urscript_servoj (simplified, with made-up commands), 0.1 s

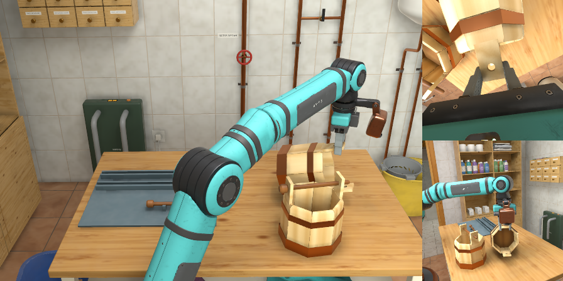R joints 40 26 59 -1 95 68, 709 -551 197, -1 -2 -100, 95 -32 -1, 39. Camera -487 -275 829, 89 8 -46, 8 -100 -2
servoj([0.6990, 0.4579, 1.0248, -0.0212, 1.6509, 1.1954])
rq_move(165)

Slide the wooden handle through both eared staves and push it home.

servoj([0.7865, 0.5237, 0.9754, 0.1522, 1.7174, 1.1239])
rq_move(188)
